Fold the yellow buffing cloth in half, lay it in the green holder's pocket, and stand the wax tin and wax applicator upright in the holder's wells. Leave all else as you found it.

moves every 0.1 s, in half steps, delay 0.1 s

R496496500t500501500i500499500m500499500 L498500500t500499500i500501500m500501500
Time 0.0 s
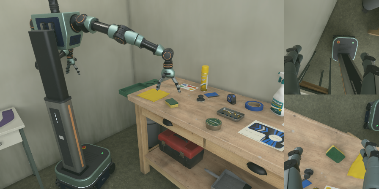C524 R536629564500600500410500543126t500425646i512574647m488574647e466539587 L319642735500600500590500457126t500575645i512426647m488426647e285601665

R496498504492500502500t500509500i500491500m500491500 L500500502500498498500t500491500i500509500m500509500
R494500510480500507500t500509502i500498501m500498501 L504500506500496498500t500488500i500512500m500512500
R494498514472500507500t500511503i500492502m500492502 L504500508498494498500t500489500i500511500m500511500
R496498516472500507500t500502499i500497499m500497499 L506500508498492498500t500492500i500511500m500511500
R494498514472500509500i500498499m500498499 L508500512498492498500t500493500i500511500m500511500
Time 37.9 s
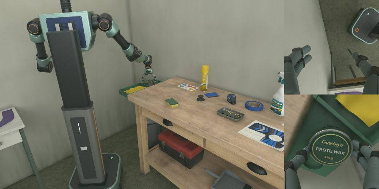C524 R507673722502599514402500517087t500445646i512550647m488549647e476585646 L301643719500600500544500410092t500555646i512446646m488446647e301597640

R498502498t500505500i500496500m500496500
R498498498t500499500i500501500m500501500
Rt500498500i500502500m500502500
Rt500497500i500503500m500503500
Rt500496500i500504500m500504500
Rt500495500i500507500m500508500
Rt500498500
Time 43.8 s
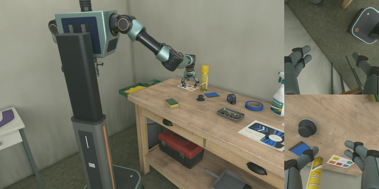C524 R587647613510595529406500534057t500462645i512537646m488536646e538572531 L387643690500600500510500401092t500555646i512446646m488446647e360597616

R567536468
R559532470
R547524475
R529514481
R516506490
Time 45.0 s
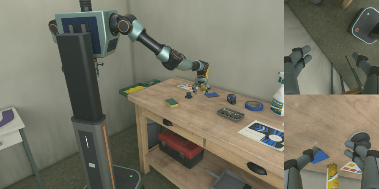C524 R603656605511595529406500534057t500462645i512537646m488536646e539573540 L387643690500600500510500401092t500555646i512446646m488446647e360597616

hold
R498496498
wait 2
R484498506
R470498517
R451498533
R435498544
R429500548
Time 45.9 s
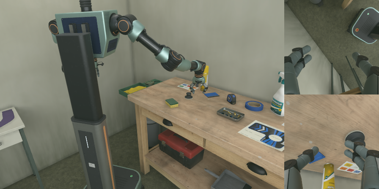C524 R595656611511595529406500534057t500462645i512537646m488536646e536576539 L387643690500600500510500401092t500555646i512446646m488446647e360597616

R433504546
R453520531
R474534517
R490532506
R496520500
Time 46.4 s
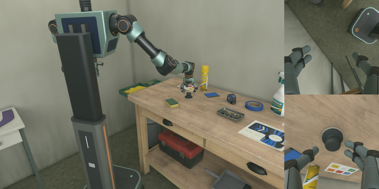C524 R583662620511595529406500534057t500462645i512537646m488536646e530583543 L387643690500600500510500401092t500555646i512446646m488446647e360597616

R498508496
hold
hold
Rt500504500i500496500m500496500
Rt500512500i500488500m500488500
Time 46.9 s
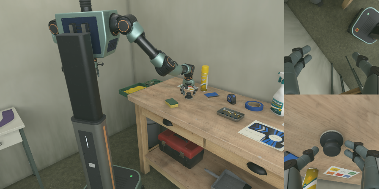C524 R583664620511595529406500534057t500462645i512537646m488536646e529583544 L387643690500600500510500401092t500555646i512446646m488446647e360597616

hold
Rt500512500i500489500m500488500
Rt500501500i500499500m500499500
Rt500505499i500497500m500496499
Rt500510496i500494498m500492497
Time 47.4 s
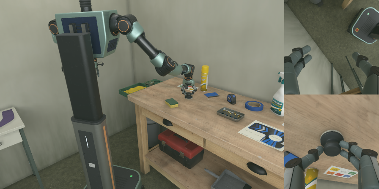C524 R583664620511595529406500534036t500473645i512526646m488526647e529583544 L387643690500600500510500401092t500555646i512446646m488446647e360597616

Rt500514495i500490497m500489497
Rt500513496
Rt500514496i500490497m500487497
hold
Ri500489498
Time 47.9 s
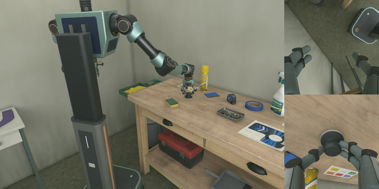C524 R583664620511595529406500534032t500475645i512524646m488525646e529583544 L387643690500600500510500401092t500555646i512446646m488446647e360597616

Rt500515495i500489497
R498496500
R498484500i500490497
R500468498500502500500
R508448492500510500500
R514432488502520500500
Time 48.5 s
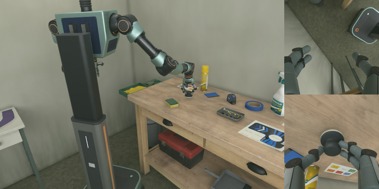C524 R584657619512595528407500537032t500475645i512523646m488525646e532581540 L387643690500600500510500401092t500555646i512446646m488446647e360597616

R522436483500526500500
R525448481500530500500
R520464485500524500500
R512478492500516500500
R504490496
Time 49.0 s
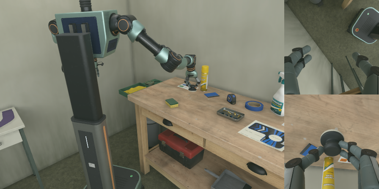C524 R590646616518595525418500557032t500475645i512523646m488525646e537574535 L387643690500600500510500401092t500555646i512446646m488446647e360597616

hold
hold
B500500501
B504502508
B512507520
B520512535
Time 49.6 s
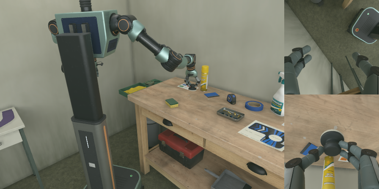C524 R589645619517595526417500556032t500475645i512523646m488525646e538574536 L385642690500600500512500401092t500555646i512446646m488446647e360597616

B527517547
B533521558
R494496506 B537524566
B539525571
B539525572
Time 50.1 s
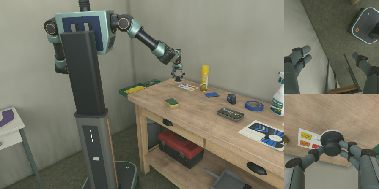C524 R562645681511595529406500535032t500475645i512523646m488525646e531574589 L347643702500600500535500406092t500555646i512446646m488446647e339597623

B538525570
B534522563
B530519555
B524516545
B517511532
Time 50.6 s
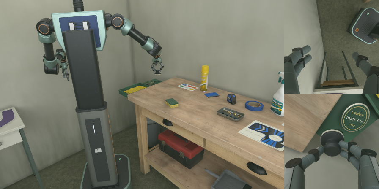C524 R523645731505595530401501513032t500475645i512523646m488525646e515574634 L309643703500600500555500417092t500555646i512446646m488446647e320597624

B510506519
hold
hold
hold
hold
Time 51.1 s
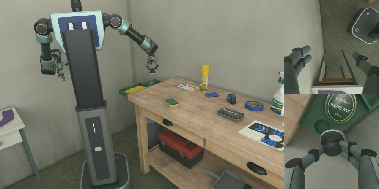C524 R518645736503595531400500510032t500475645i512523646m488525646e512574640 L304643701500600500558500419092t500555646i512446646m488446647e317597623

hold
hold
hold
hold
hold
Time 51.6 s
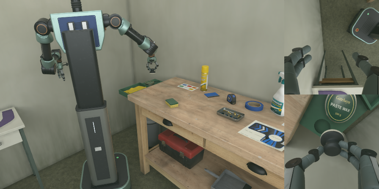C524 R517645737503595531400500510032t500475645i512523646m488525646e511574640 L304643702500600500558500419092t500555646i512446646m488446647e317597624

hold
R504508498
R512520500
R522536501
R530550501
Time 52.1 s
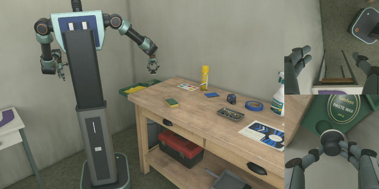C524 R520650737503595531400500510032t500475645i512523646m488525646e509576642 L304643701500600500558500419092t500555646i512446646m488446647e317597624

R532554501
R530548499
R520530499500498500500
R510514498
hold
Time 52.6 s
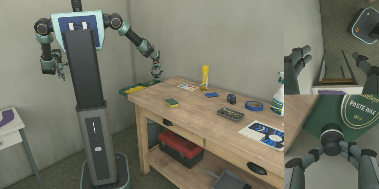C524 R527661738502595530400500509032t500475645i512523646m488525646e504578648 L304643701500600500558500418092t500555646i512446646m488446647e317597624

Rm500487496
hold
hold
R500508500
R500518500
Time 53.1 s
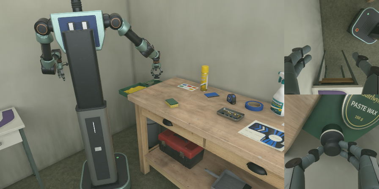C524 R527662737503595530400500509032t500475645i512523646m488525646e503579648 L304643701500600500558500419092t500555646i512446646m488446647e317597624

R498524500
R498526498
R498526498
R500522498
R498516498
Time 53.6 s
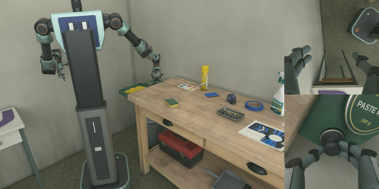C524 R527670738502595531400500509032t500475645i512523646m488525646e499580653 L304643701500600500558500418092t500555646i512446646m488446647e317597624

R498510496t500511497i500493498m500490497
R498504498t500504499i500498499m500497499
Rt500499500i500501500m500501500
Rt500498500i500502500m500502500
Rt500497500i500503500m500503500
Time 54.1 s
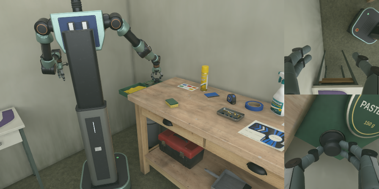C524 R527672738503595531400500509036t500473645i512525646m488526646e498581654 L304643701500600500558500418092t500555646i512446646m488446647e317597624

Rt500496500i500504500m500504500
Rt500495500i500506500m500505500
hold
hold
hold
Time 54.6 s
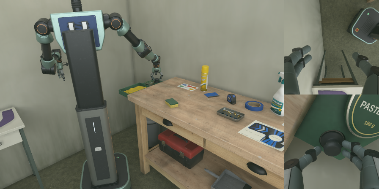C524 R527672738503595530400500509047t500468645i512532646m488532646e498581654 L304643701500600500558500419092t500555646i512446646m488446647e317597624

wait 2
R500482498
R500462498
R496440496
R488424494t500495500i500505500m500504500
R466420493t500489500i500510500m500510500
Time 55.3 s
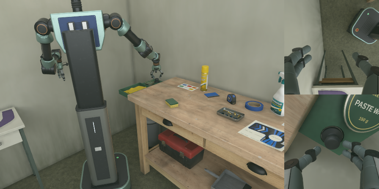C524 R527665738503595530400500509047t500468645i512532646m488532646e502580649 L304643701500600500558500418092t500555646i512446646m488446647e317597624

R440426492
R418440490
R406452489
R410464488
R424470490
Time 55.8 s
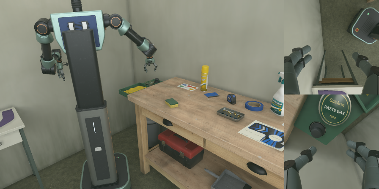C524 R510647736503595531400500509067t500457645i512541646m488541646e508578639 L304643701500600500558500419092t500555646i512446646m488446647e317597624

R450480491
R474488495
R488494496
hold
hold
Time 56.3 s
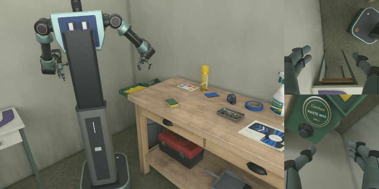C524 R497643734503595530400500509068t500457645i512541646m488542646e506580638 L304643701500600500558500418092t500555646i512446646m488446647e317597624

hold
hold
hold
hold
hold
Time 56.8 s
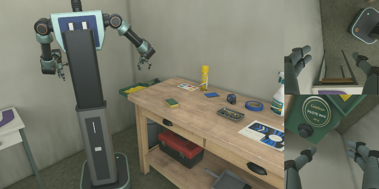C524 R497643735503595530400500509068t500457645i512541646m488542646e506580638 L304643701500600500558500418092t500555646i512446646m488446647e317597624

hold
hold
hold
hold
hold
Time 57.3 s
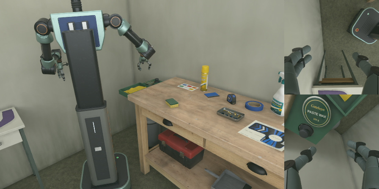C524 R497643735503595530400500509068t500457645i512541646m488542646e506580638 L304643701500600500558500419092t500555646i512446646m488446647e317597624

done
